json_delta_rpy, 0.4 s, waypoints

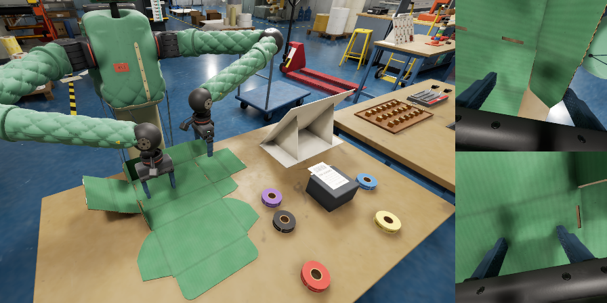R 807 -73 16, 12 1 -99, 5 -100 0, 78. L 684 147 45, 0 0 -100, -100 -4 0, 104. Base. Camera 1384 -136 611, -68 39 -62, 49 87 1

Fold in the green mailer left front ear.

{"right": {"position": {"x": -1.1, "y": 0.3, "z": -11.9}, "rotation": {"roll": 0.0, "pitch": -0.1, "yaw": 0.0}}, "left": {"position": {"x": -1.2, "y": 1.2, "z": -16.5}, "rotation": {"roll": 0.1, "pitch": 0.0, "yaw": 0.0}}, "base": {"forward": -0.1, "left": 0.0, "turn_left": 0.0}}
